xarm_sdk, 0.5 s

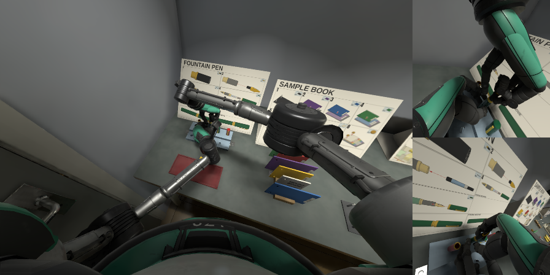R 556 -2 102, -2 -1 -100, 52 -85 0, 14, tips 15 34 124, 26 62 125, 6 63 125, -10 40 63, -21 39 57. L 553 0 60, 77 -40 -50, -46 -89 0, 11, tips 12 -32 123, 24 -59 125, 6 -57 125, -10 -42 56, -22 -41 51. Base. Head 1 50. Camera 98 1 572, 60 1 -80, 2 -100 0
right.set_servo_cartesian([556.3, -2.2, 101.9, -180.0, 1.5, 31.6])
right.set_gripper_position(124)
right.move_thumb(15.0, 33.5, 123.8)
right.move_index(25.7, 62.5, 125.4)
right.move_middle(5.8, 62.7, 125.4)
right.move_ring(-9.8, 40.3, 62.9)
right.move_little(-21.3, 39.4, 57.4)
left.set_servo_cartesian([553.5, 0.1, 60.3, -179.6, -60.0, -27.6])
left.set_gripper_position(94)
left.move_thumb(12.5, -32.5, 123.4)
left.move_index(23.9, -58.9, 125.1)
left.move_middle(6.2, -57.3, 124.8)
left.move_ring(-9.8, -42.3, 55.9)
left.move_little(-21.8, -41.5, 51.2)
base.move(0.0, 0.0, 0.0)
head.move(1.0, 50.1)

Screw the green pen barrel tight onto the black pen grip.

right.set_servo_cartesian([556.5, -2.8, 101.9, -179.9, 1.6, 31.6])
right.set_gripper_position(180)
right.move_thumb(15.0, 29.1, 124.5)
right.move_index(23.6, 64.8, 125.3)
right.move_middle(6.1, 64.4, 125.4)
right.move_ring(-9.8, 40.3, 65.7)
right.move_little(-21.4, 39.2, 59.8)
left.set_servo_cartesian([554.6, -0.3, 60.1, -179.6, -60.1, -27.6])
left.set_gripper_position(166)
left.move_thumb(13.5, -30.0, 123.4)
left.move_index(23.8, -63.1, 125.0)
left.move_middle(6.2, -64.2, 124.9)
left.move_ring(-9.8, -41.9, 59.4)
left.move_little(-21.3, -40.0, 54.2)
base.move(0.1, 0.0, 0.0)
head.move(0.9, 50.1)
